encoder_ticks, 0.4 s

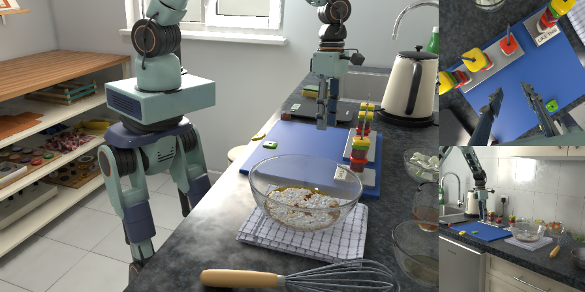R joints -18 30 21 106 -23 46 45, 454 250 84, 10 -6 -99, 11 -99 7, 48. Torso joints 419. Base. Camera 966 -628 442, -67 62 -41, 68 73 0
1845,2392,2281,3249,1782,2566,2563,48,419,0,0,2048

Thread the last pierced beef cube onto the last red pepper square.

1590,2354,2180,3319,1725,2584,3061,48,419,0,0,2048
